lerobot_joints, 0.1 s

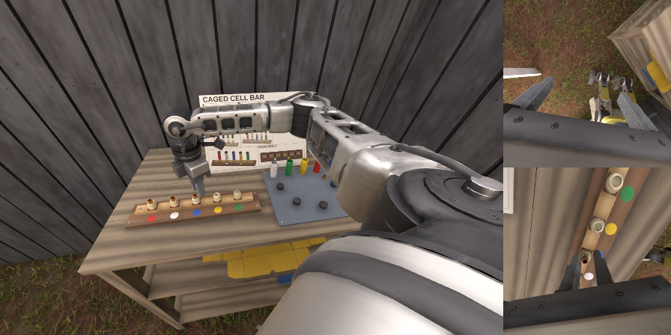R joints 86 43 -89 97 -93 89 -34, 467 -190 75, 0 0 -100, -100 3 0, 22. L joints -4 127 26 107 131 -95 29, 340 331 318, 0 0 -100, 0 -100 0, 110. Torso joints 409. Base. Head -44 38. Camera 102 -59 436, 57 -54 -62, -69 -72 0
{"right_j1.pos": 86.2, "right_j2.pos": 43.1, "right_j3.pos": -88.8, "right_j4.pos": 96.9, "right_j5.pos": -93.1, "right_j6.pos": 88.9, "right_j7.pos": -34.4, "right_grip.pos": 20, "left_j1.pos": -4.4, "left_j2.pos": 126.8, "left_j3.pos": 25.5, "left_j4.pos": 106.8, "left_j5.pos": 130.9, "left_j6.pos": -95.2, "left_j7.pos": 28.8, "left_grip.pos": 100, "t1.pos": 409.1, "forward.pos": 0.0, "left.pos": 0.0, "turn_left.pos": 0.0, "pan.pos": -43.9, "tilt.pos": 38.3}

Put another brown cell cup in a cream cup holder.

{"right_j1.pos": 86.5, "right_j2.pos": 51.6, "right_j3.pos": -88.1, "right_j4.pos": 102.7, "right_j5.pos": -92.4, "right_j6.pos": 89.6, "right_j7.pos": -37.1, "right_grip.pos": 20, "left_j1.pos": -4.4, "left_j2.pos": 126.8, "left_j3.pos": 25.5, "left_j4.pos": 106.8, "left_j5.pos": 130.9, "left_j6.pos": -95.2, "left_j7.pos": 28.8, "left_grip.pos": 100, "t1.pos": 409.1, "forward.pos": -0.2, "left.pos": 0.0, "turn_left.pos": 0.0, "pan.pos": -43.8, "tilt.pos": 38.3}
